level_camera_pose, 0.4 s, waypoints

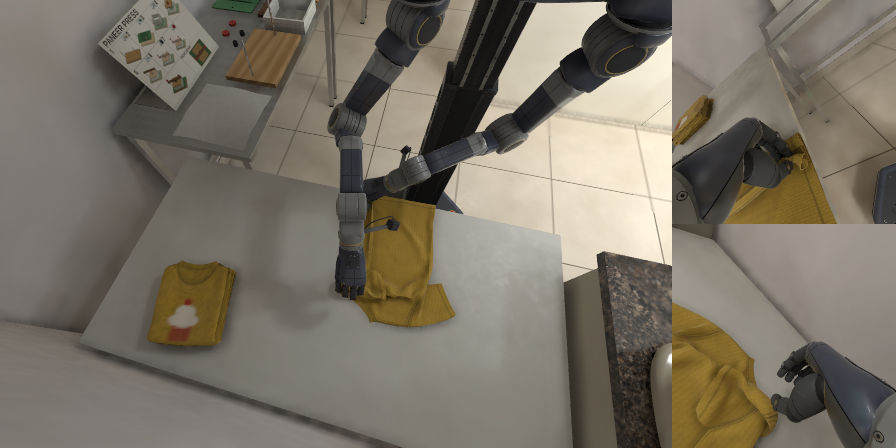R 33 829 226, -2 100 -9, 1 -9 -100, 26, tips 15 27 124, 21 67 126, 4 68 125, -13 68 122, -27 69 109. L 98 920 551, 1 100 0, 99 -1 -16, 0, tips 15 -42 123, 22 -56 125, 4 -56 124, -12 -51 121, -28 -53 109. Base. Camera 943, -2 90 44, 100 3 0
R508707307498600491501491400026t500500500i500500500m500500500r500500500l500500500 L524730388501600500599499484000t500500500i500500500m500500500r500500500l500500500 B500500500

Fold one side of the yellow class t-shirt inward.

R508707306498600491501491400027t500499500 Lt502490496i499507497m500502499
